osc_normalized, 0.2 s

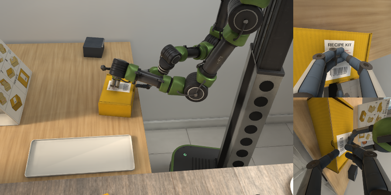R 477 61 113, 85 8 -52, 52 5 86, 12, tips 0 -15 145, 12 14 147, -12 14 147. L 587 62 94, 21 -28 -94, -1 -96 28, 0, tips 0 4 144, 12 -3 145, -12 0 143. Base. Camera 325 1341 1096, 6 -77 -64, -99 -12 5

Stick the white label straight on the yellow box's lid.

[-0.041, -0.064, 0.019, 0.025, -0.018, -0.014, 0.60, 0.000, -0.055, -0.001, 0.000, 0.056, 0.000, 0.000, 0.056, 0.000, -0.008, 0.003, 0.013, 0.000, 0.000, 0.000, 1.00, 0.000, 0.000, 0.000, 0.000, 0.000, 0.000, 0.000, 0.000, 0.000, 0.000, 0.000, 0.000]
